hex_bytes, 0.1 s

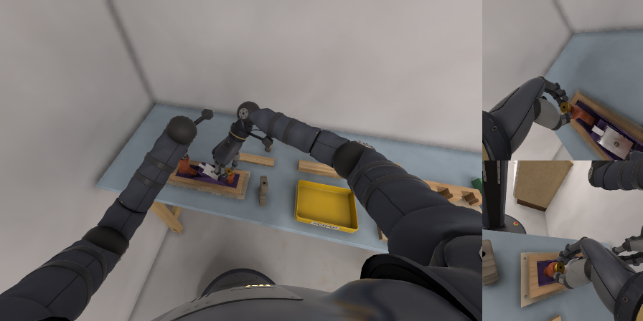R -44 590 373, 0 100 0, -74 0 -67, 22, tips 15 28 125, 24 65 126, 6 66 126, -10 40 66, -21 39 59. L -213 539 412, 1 100 0, 76 0 -64, 24, tips 15 -27 124, 24 -66 125, 6 -66 125, -10 -40 66, -22 -39 59. Base. Head -9 55. Camera 679, 0 82 58, 100 0 0

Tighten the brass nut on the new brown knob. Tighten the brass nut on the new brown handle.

8008008007FF8007E8F3B8017EC7FB8027E98008007EA8008008008008008008008008008008008007F7D1B8017EA800800816800800817800800800800800800800800800800800800
